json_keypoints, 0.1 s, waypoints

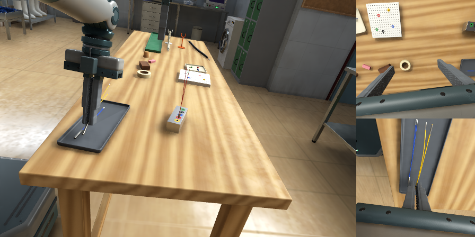R 547 -208 48, -4 -24 -97, 99 -14 0, 5. L 698 231 211, 0 0 -100, 0 -100 0, 128. Camera 711 -744 381, 10 87 -48, 99 -2 16
{"right": {"points": [551.7, -179.0, 164.4, 534.7, -206.1, 48.1, 559.7, -209.5, 47.9]}, "left": {"points": [698.7, 230.5, 331.1, 698.6, 156.6, 211.0, 698.3, 304.6, 211.1]}}

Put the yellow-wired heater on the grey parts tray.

{"right": {"points": [552.8, -178.7, 149.5, 535.1, -205.7, 33.2, 561.6, -209.4, 33.1]}, "left": {"points": [698.6, 230.7, 331.1, 698.6, 156.8, 211.0, 698.3, 304.8, 211.1]}}
